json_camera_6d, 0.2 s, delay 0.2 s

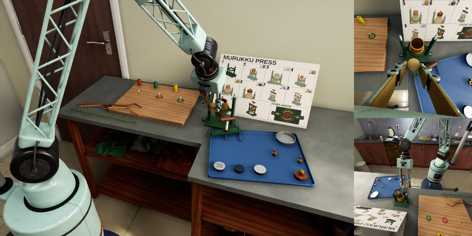R 166 -61 1187, 20 49 85, 87 30 -39, 42. Base. Camera 806, -3 -82 -57
{"arm": {"position": [0.166, -0.061, 1.187], "rotation": [0.446, -0.816, 0.367, 0.872, 0.303, -0.385], "gripper": 0.042}, "base": [0.000, 0.000, 0.000]}

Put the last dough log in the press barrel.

{"arm": {"position": [0.201, -0.109, 1.235], "rotation": [0.297, -0.879, 0.374, 0.935, 0.187, -0.302], "gripper": 0.042}, "base": [0.000, 0.000, 0.000]}
